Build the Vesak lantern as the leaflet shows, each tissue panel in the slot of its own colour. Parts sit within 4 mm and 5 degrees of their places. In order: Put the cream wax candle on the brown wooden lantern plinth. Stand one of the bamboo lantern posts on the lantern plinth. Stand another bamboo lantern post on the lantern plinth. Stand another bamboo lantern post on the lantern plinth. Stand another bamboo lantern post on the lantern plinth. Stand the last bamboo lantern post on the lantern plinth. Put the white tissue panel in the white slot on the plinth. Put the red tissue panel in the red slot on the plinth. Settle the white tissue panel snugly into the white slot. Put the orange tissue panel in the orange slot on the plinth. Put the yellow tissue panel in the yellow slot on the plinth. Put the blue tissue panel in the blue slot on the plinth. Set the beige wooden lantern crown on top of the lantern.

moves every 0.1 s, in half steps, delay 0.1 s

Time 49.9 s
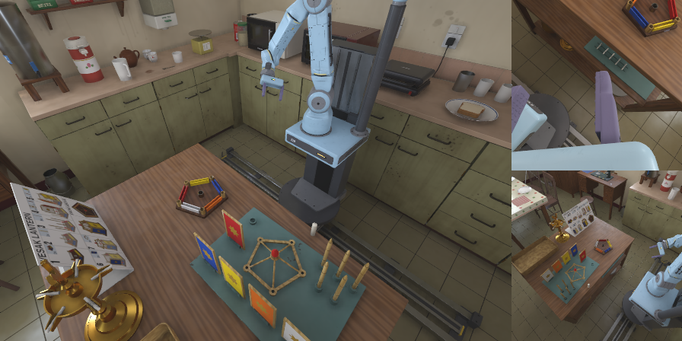C543 R508633517485554417405470497072e560541536

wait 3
R498500498
R495502494
R495502492498500498500
R493502493
R491502491498500498500
R491502487498500496500
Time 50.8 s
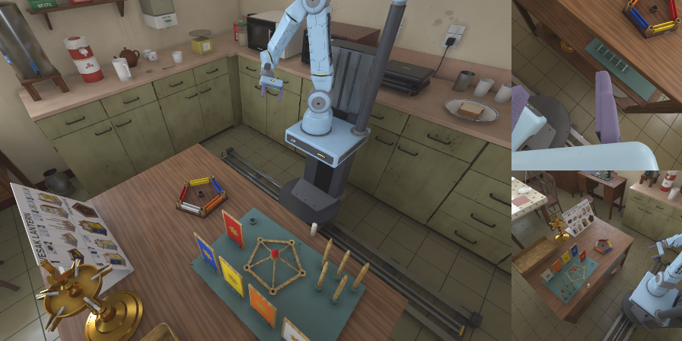C543 R507633516486553417404471498072e559542536

R491502485498500496500
R490504483498500496500
R488504481498500496500
R486504479498500496500e481504490
R486506479497502494500e481504486
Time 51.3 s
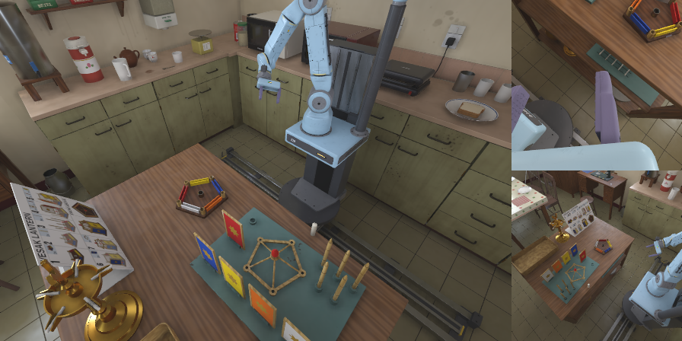C543 R504634512488552415403474498072e555542536

R488508475497500494500e481504490
R487508473497500494500e479504490
R485508471497500494500e477504488
R485508469497502494500e477504486
R485510465497502492500e476506482
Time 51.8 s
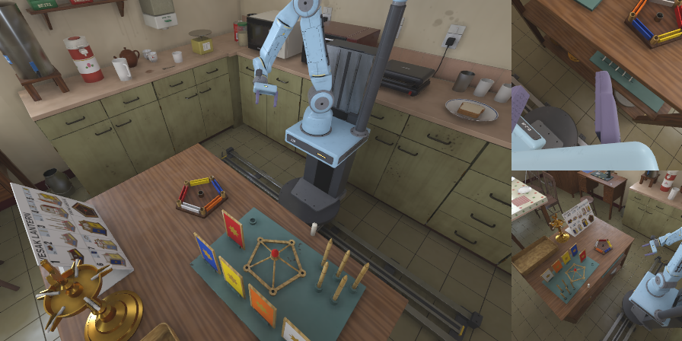C543 R500636505490550414402479499072e550544532

R486512463499500492500e476508480
R486512461499500492500e478508478
R486512459499500492500e477508474
R488514455499500492500e477508472
R490516455499500492500e477508470
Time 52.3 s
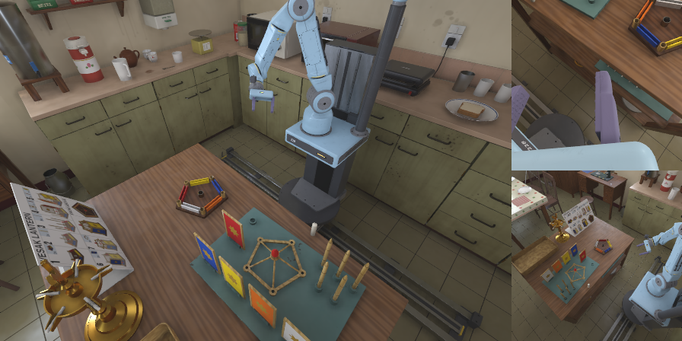C543 R496639494494550413401487500072e543546526

R492516455501500492500e479510466
R493518450501502490500e482510462
R495518446501502492500e484512457
R497518448501500492500e486512457
R499518446503500492500e488512455
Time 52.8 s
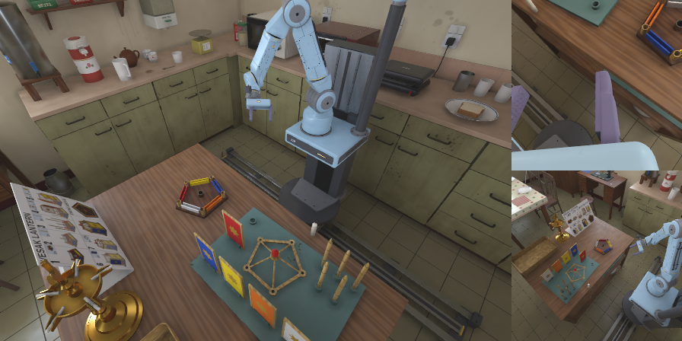C543 R494644481497551414400495501072e537548516

R501520444503500492500e491512451
R503522443503500494500e495514448
R507522443503500494500e499514448
R509520443503500494500e503514445
R510522441503500494500e507514443
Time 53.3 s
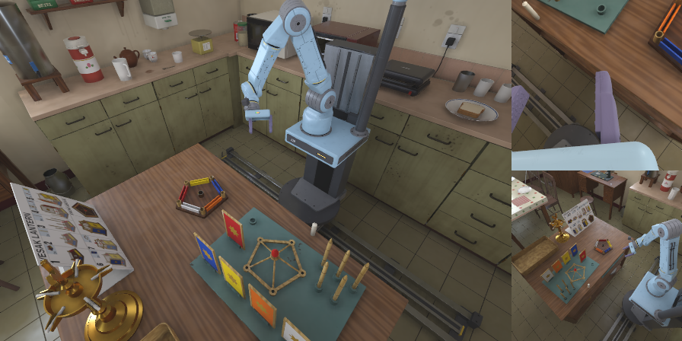C543 R495649465501553415400503500072e535552503

R514522440506500495500e511516443
R517520442506500495500e517514444
R519522442506500495500e519516444
R521522442504500498500e523518446
R525520443504500500500e529516445
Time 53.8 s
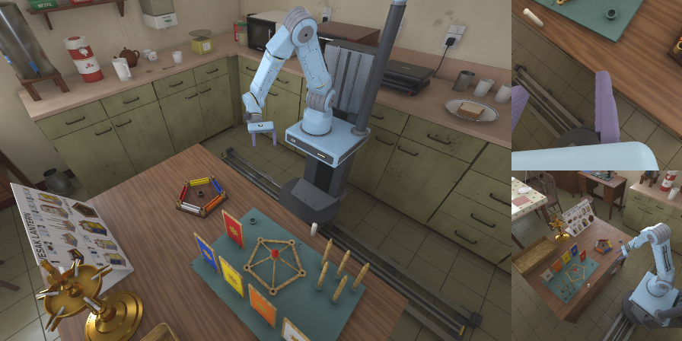C543 R499655449505557418400508500072e539556487

R527518443506500499500e533516447
R527518445e535518450
R531518445504500500500e540518452
R533516447504498500500e544518454
R533514449504498500500e544518456
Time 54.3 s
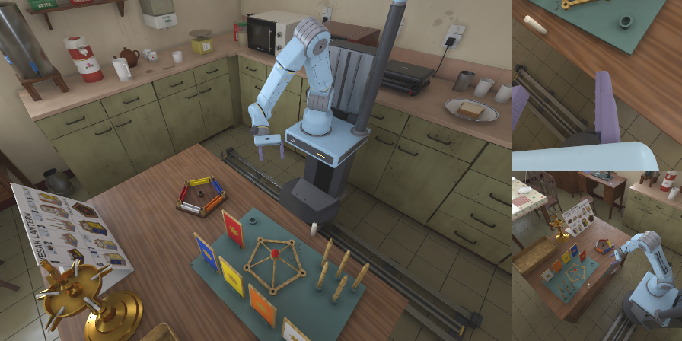C543 R506661434505560420400509500072e548561473

R533514451e546518459
R536512452502500502500e549518461
R538512454502498504500e553516465
R538510456502498504500e551516469
R538508458e552516473
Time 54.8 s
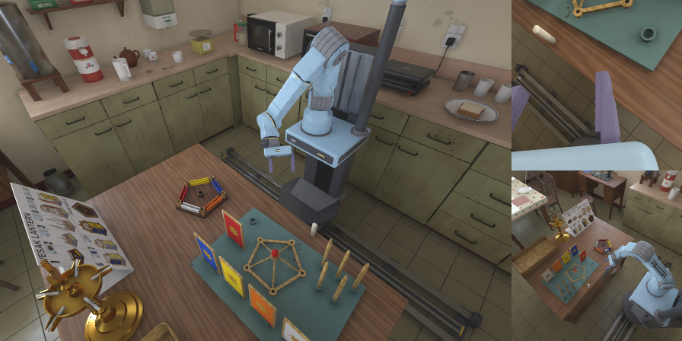C543 R516664420506563422400508499072e561566462

R540508460500498504500e552516477
R541506462e552516479
R541504466500498504500e553516483
R537504468498498504500e549516485
R537504468498498502500e545516488
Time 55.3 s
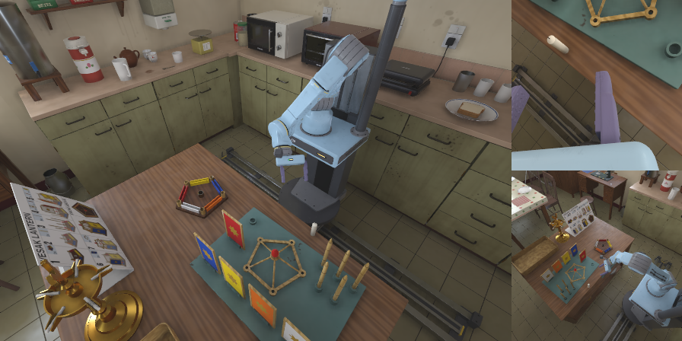C543 R527666409505564423400505498072e575571455

R535502471498498502500e545514490
R536500474498498502500e543512492
R534502477498498502500e542512494
R532502479498498502500e538512496
R530500481498498502500e536510499
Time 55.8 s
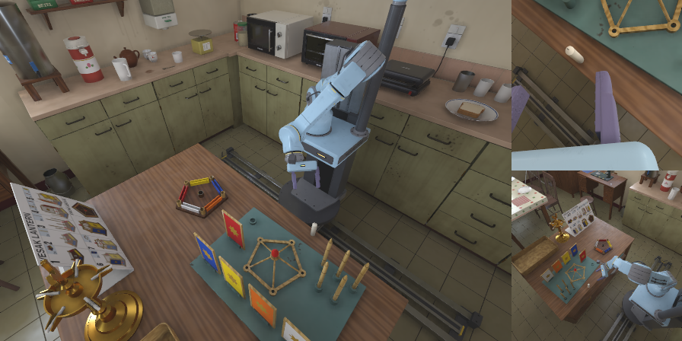C543 R536667402505563422400503496072e587574453

R527498483498498502500e532508499
R525498484498498502500e528508499
R523500486500498502500e526508500
R519500488500498502500e522506500
R515500491e518506500
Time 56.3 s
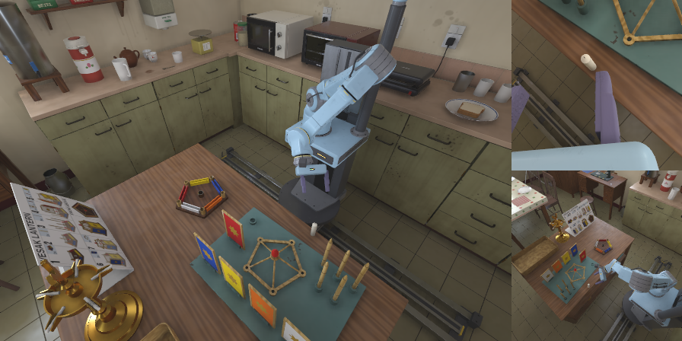C543 R544667397505562422400501494072e596577453

R512500495e514504501
R510500495498498500500
R508500497
hold
hold
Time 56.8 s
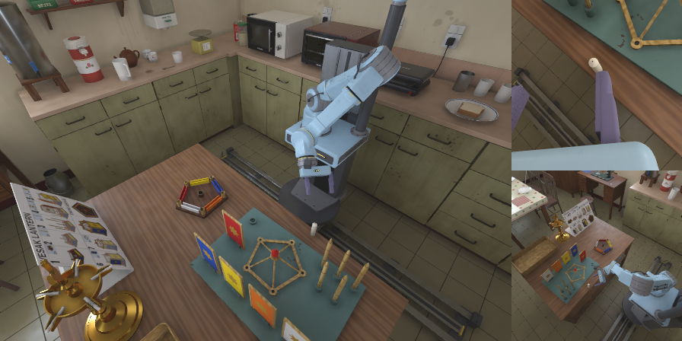C543 R547667395506561421400500493072e599578453

hold
R497514492
R496530484498500500468
R494548474496502500500
R493558471494502501500
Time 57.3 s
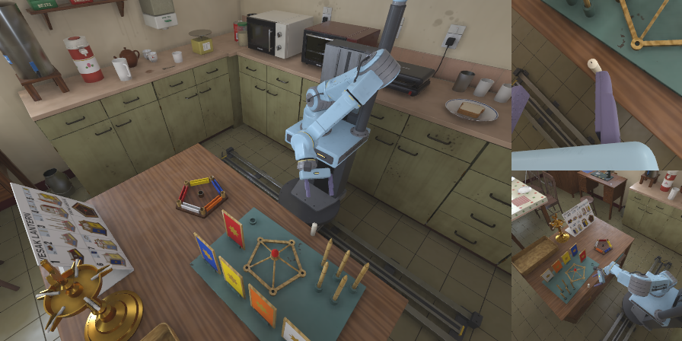C543 R547670394506561421400500493069e599581450

R493554473494500501500
R496538480e501546472
R499520492498500500500
hold
R500500500
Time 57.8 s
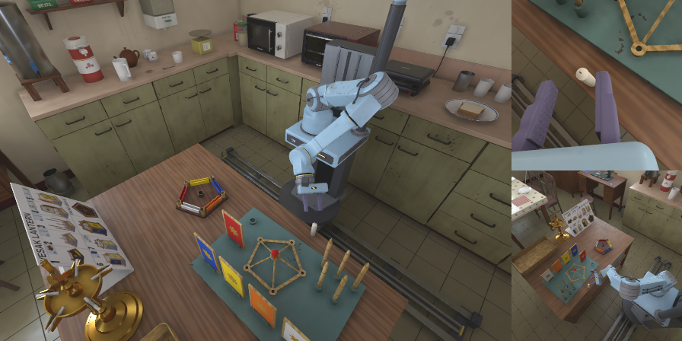C543 R545681388505558419400500493040e599594441

hold
R500502500
R504518498
R509538493
R513554487500498500500
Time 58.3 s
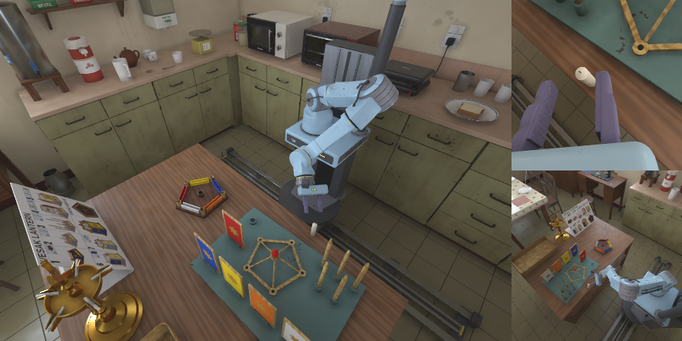C543 R546684388505558419400500493040e599595441

R515562487
R514558481
R513548473
R509534469e507538489
R507524473e507528493
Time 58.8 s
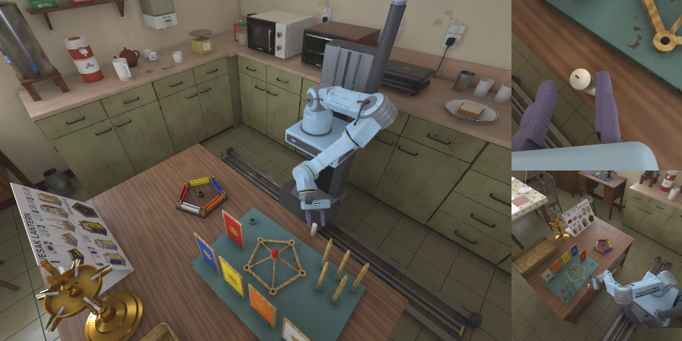C543 R550699382506558419400500493040e601609435

R507512485e502516496
Re498504498
R500500500
R500500500500500498460
hold
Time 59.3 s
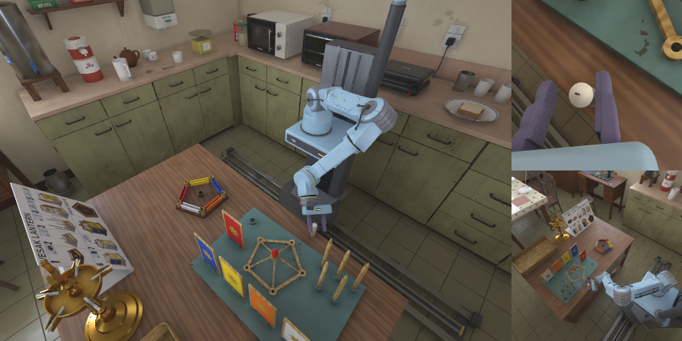C543 R550701379506558419400500493040e602612434

hold
hold
hold
hold
hold
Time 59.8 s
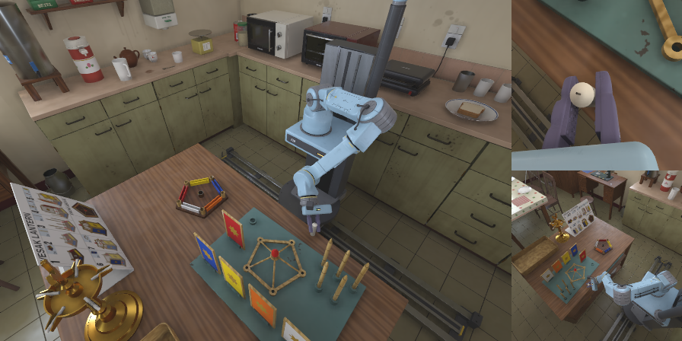C543 R551701379506558418400501493016e601612434

hold
R500488500
R500476500
R500464500
R494458503e503464514
R465456513500504500500e485468509
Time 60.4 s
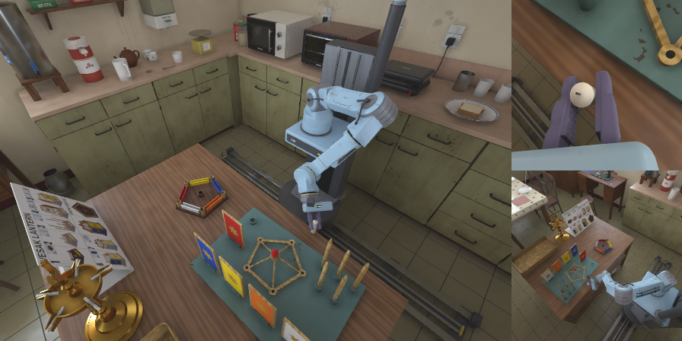C543 R550695379506558418400501493016e601608436

R432462527500508500500
R409476537500512500500
R400488542500512500500
R396494542500512500500e431502489
R396496544500514500500e431506491
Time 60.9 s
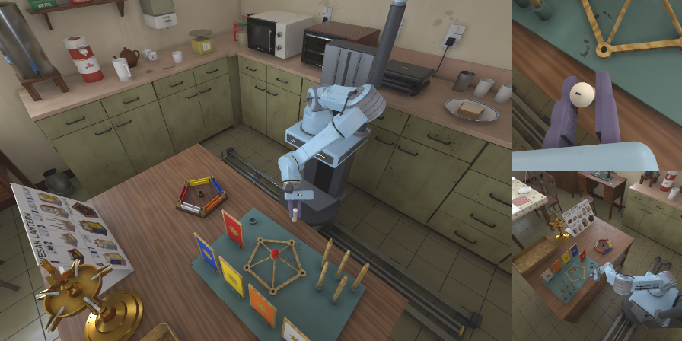C543 R529688388499557418400500501016e589601436

R398496544500514500500e429506493
R394494544500514500500e423504497
R396496544500512500500e424506499
R396494544500512500500e422506503
R396494544500514502500e426510505
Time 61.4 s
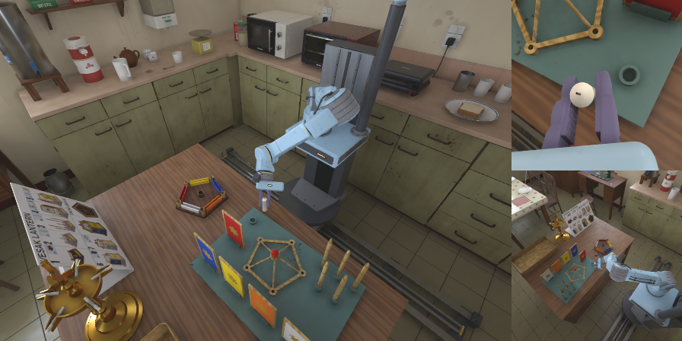C543 R500687400489558419401501514016e569603434

R396494544500514500500e427510509
R398496542500514500500e425512511
R396494544500514500500e425512515
R396494544502514500500e427516517
R398496544502512500500e429518519
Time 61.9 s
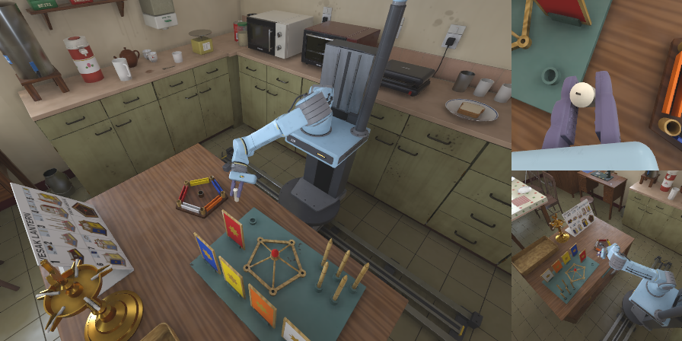C543 R472685412478558421404501527016e548606437

R398494544500512502500e430520521
R396494544500514502500e430520525
R402496542500514500500e432522527
R407500539500512500500e438524526
R421506536500510500500e444528523
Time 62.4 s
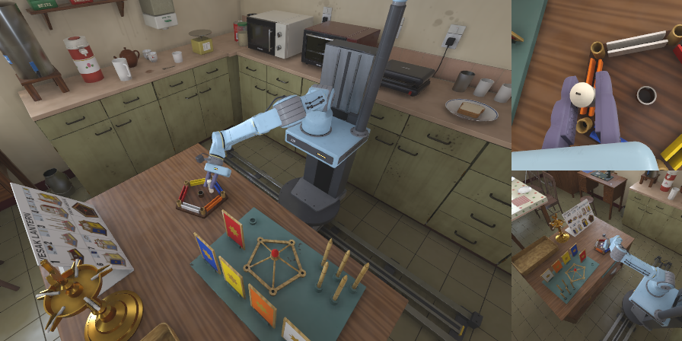C543 R444684424469558425408500538016e529611444

R436514528500508500500
R460528518500506502500
R477536508
R490524503500502500500
R498508502
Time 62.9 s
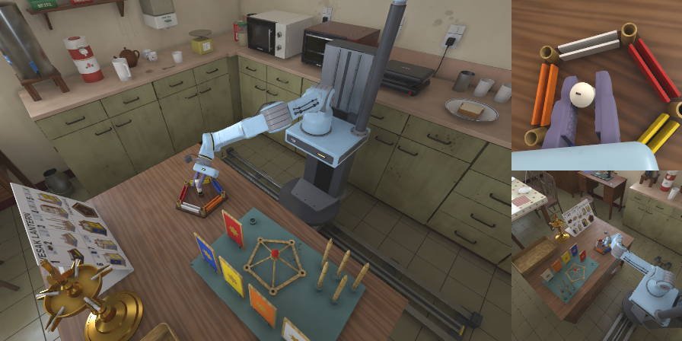C543 R431690429465558427410500543016e517619448

hold
hold
R504508498498500500500
R506518495
R504524498498500500500
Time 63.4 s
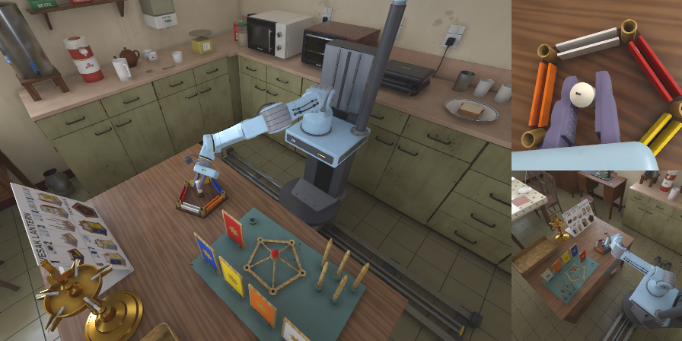C543 R431692429464557426410500544016e517620448

R502524498
R500528498e498526496
R500530496
R500522496
hold
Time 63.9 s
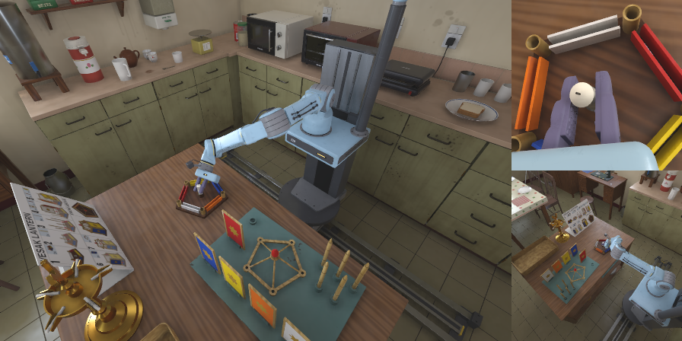C543 R431698429464557426410500544017e516625448

hold
R504506504
R511502509
R518502516
R520502520502498498500
R522502522
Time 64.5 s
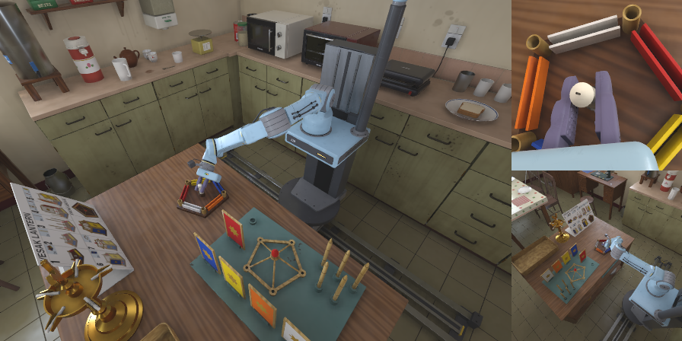C543 R433697430464556426410500544017e517624447

R525502526
R527500528
R527500530e510492495
R529500531
R529500529
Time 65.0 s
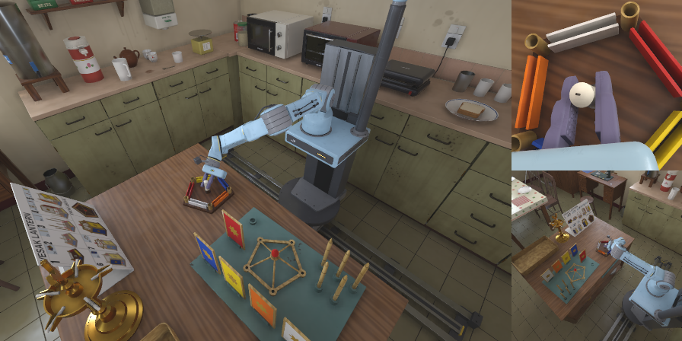C543 R439698436465557426410500543016e518622447

R529500529
R529500529
R527500530
R525500528
R516500519
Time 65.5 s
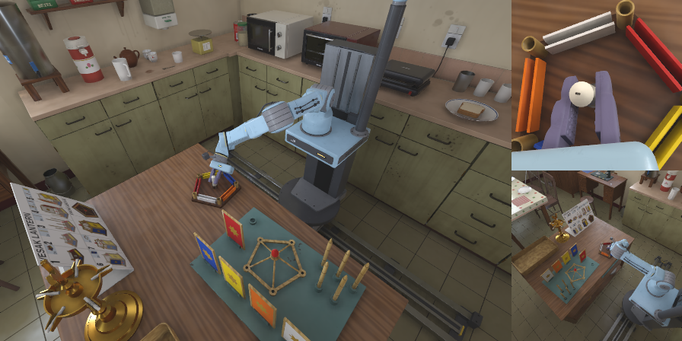C543 R446698443465557426410500543016e519618447

hold
R500498502
hold
hold
R500498498
R498498496
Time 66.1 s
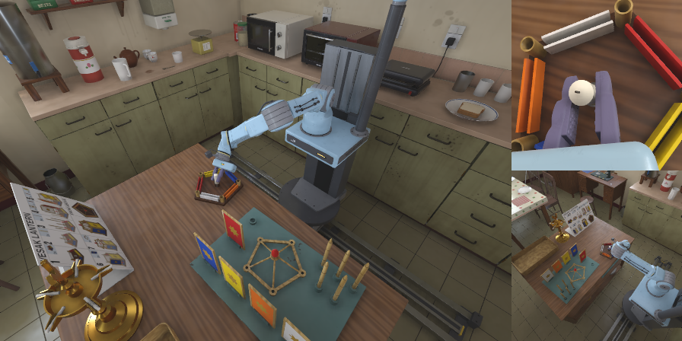C543 R448698445465557426410500543016e519618448

R497502494
R498506496
hold
hold
hold
R500506496500500500517
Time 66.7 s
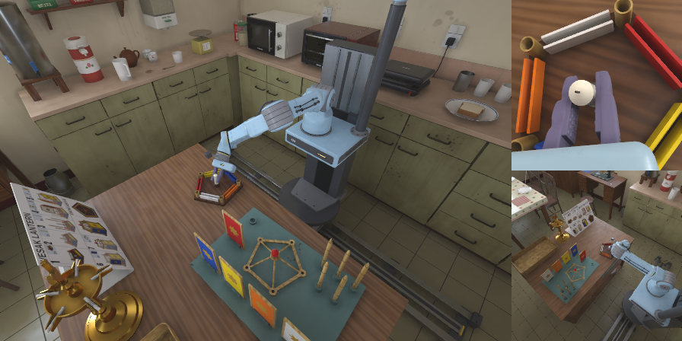C543 R448698445465557426410501543016e519618448

hold
hold
hold
R500500500
hold
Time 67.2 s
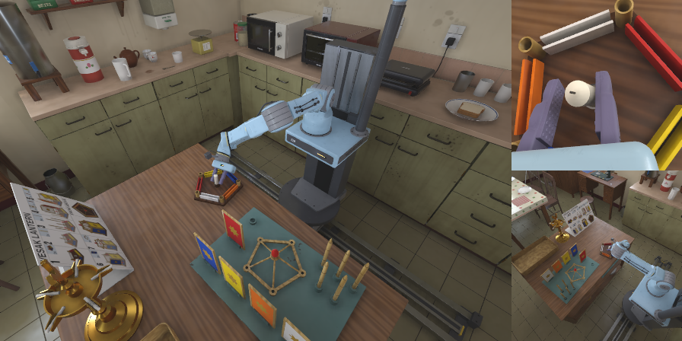C543 R448699445465557426410501543033e519618447

R498498502
R497494506e500502500
R497488514
R504482520
R509472527
R513464535
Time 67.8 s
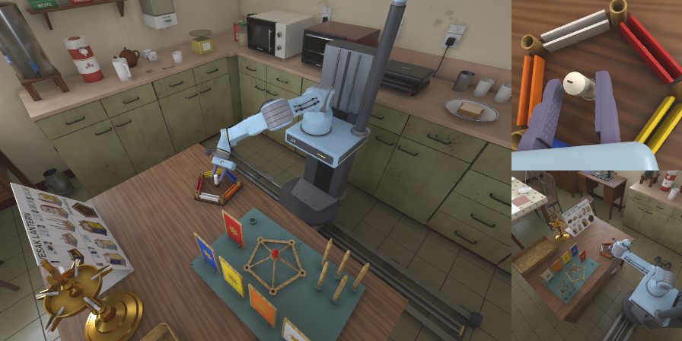C543 R448696448465557426410501543033e518617448

R526452524500498500500
R546442494500492500500
R560444460498484500500e551444489
R568460437498482500500
R571474425498480500500
